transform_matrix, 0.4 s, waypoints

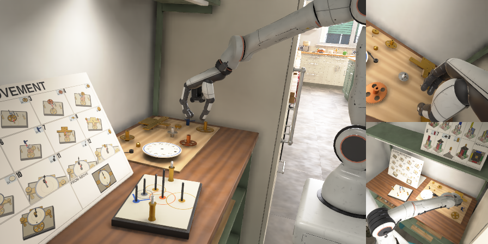R 615 -108 86, 1 0 -100, 100 -1 1, 31, tips 22 40 176, 34 92 178, 9 93 177, -14 57 93, -31 56 84. Camera 185 930 390, 40 -87 -29, -90 -44 7
matrix: 0.014 1.000 0.009 0.615 1.000 -0.014 -0.002 -0.108 -0.001 0.009 -1.000 0.086; gripper: 0.031; thumb: 0.022 0.040 0.176; index: 0.034 0.092 0.178; middle: 0.009 0.093 0.177; ring: -0.014 0.057 0.093; little: -0.031 0.056 0.084

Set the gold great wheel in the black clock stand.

matrix: 0.000 1.000 0.007 0.612 1.000 0.000 -0.004 -0.118 -0.004 0.007 -1.000 0.088; index: 0.033 0.093 0.178; ring: -0.014 0.058 0.093
